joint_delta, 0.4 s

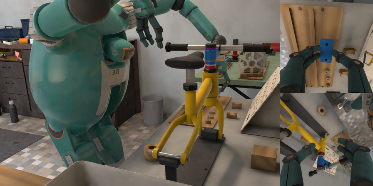R joints 101 54 -47 132 103 -95 -41, 318 -49 392, 16 22 -96, -81 59 0, 58, tips 0 -38 145, 12 37 147, -12 37 147. L joints 89 91 -116 93 -75 45 13, 394 511 77, 1 -1 -100, 100 1 1, 26, tips 0 22 145, 12 -21 146, -12 -21 146. Torso joints 464. Base. Camera 743 -920 522, -47 83 -30, 88 47 -6

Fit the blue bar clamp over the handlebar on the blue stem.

R504502500501502501501499t500501500i500500500m500500500 L647550509637455630633485t500475489i500520493m500520493 T499 B500500500
